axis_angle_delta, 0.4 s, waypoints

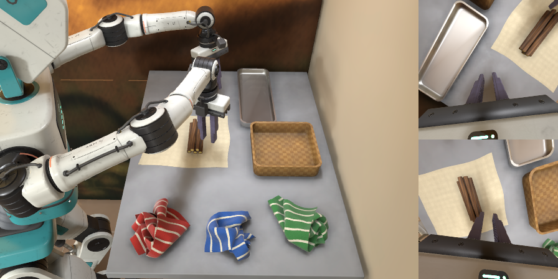R 553 -5 65, 5 2 -100, 71 -70 2, 25. L 657 235 66, 8 -15 -99, -93 -38 -2, 24. Base. Camera 249 -898 938, 24 69 -68, 95 -32 0

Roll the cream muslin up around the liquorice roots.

right position: 1.7 -4.2 -1.0; rotation: 0.08 -0.11 -0.99 13.3; gripper: 2.4
left position: -0.1 -4.5 -1.4; rotation: 0.07 -0.34 -0.94 2.2
base: 0.0 0.0 0.0
